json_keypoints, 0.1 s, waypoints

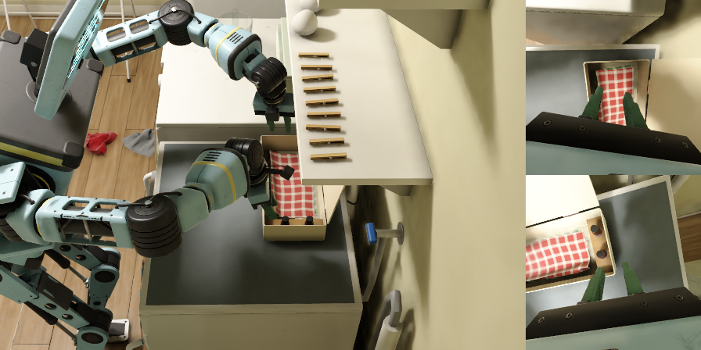R 612 -105 140, 34 0 -94, -1 -100 0, 32. L 644 187 152, 18 13 -97, 96 -26 14, 36. Base. Camera 539 -1135 1359, 3 68 -73, 100 -3 2
{"right": {"points": [570.6, -104.5, 252.9, 611.9, -78.8, 140.1, 611.6, -130.9, 140.2]}, "left": {"points": [622.7, 171.1, 268.5, 671.1, 179.6, 155.5, 617.7, 194.1, 147.6]}, "base": [0.0, 0.0, 0.000]}

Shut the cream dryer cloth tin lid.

{"right": {"points": [513.4, -157.2, 272.2, 554.2, -129.6, 159.2, 553.4, -185.7, 159.1]}, "left": {"points": [618.1, 137.9, 286.5, 688.8, 147.4, 185.1, 637.0, 179.6, 171.3]}}
